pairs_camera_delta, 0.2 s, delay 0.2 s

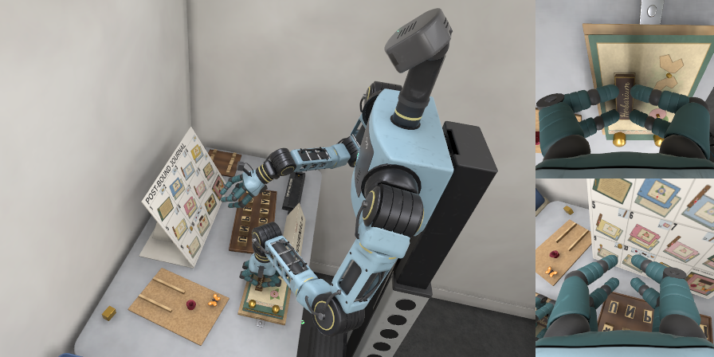R -130 64 1283, -81 52 28, -17 -65 74, 16, tips 19 -16 131, 19 16 131, -19 16 131, -19 -16 131. L -23 330 1247, -9 76 64, 98 19 -9, 12, tips 18 14 107, 19 -14 107, -19 -14 107, -19 14 107. Base. Camera 1083, 9 -76 -64

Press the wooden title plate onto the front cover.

R: position x=+0 y=+0 z=+0 rotation rx=+0.0 ry=+0.0 rz=+0.0 thumb thumb_x=+0 thumb_y=+0 thumb_z=+0 middle middle_x=+0 middle_y=+0 middle_z=+1 | L: position x=-1 y=+8 z=+7 rotation rx=-0.3 ry=+0.1 rz=-0.1 grip=-12 thumb thumb_x=+0 thumb_y=-1 thumb_z=+0 index index_x=+0 index_y=+2 index_z=-1 middle middle_x=+0 middle_y=+2 middle_z=-1 ring ring_x=+0 ring_y=-2 ring_z=-1 | base forward=+0 left=+0 turn_left=+0.0
